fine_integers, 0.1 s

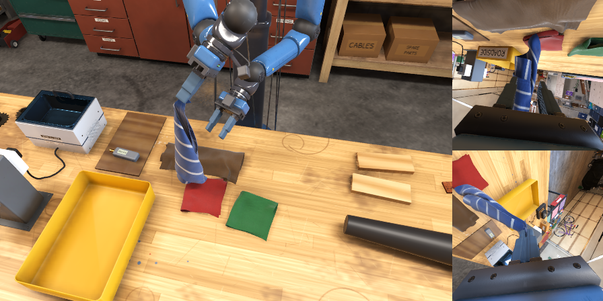R 624 -82 1282, 53 -55 -64, 74 -6 67, 2. L 517 -39 1045, 79 -43 -43, 48 88 -1, 42. Camera 1181 131 1799, -61 -13 -78, -16 99 -4
62354,-8200,128188,18213,13630,1373,235,51687,-3869,104490,4961,19704,-3194,4217

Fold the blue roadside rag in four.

62286,-8169,128275,19245,12315,2093,0,51728,-4206,103673,4683,19814,-2943,4423
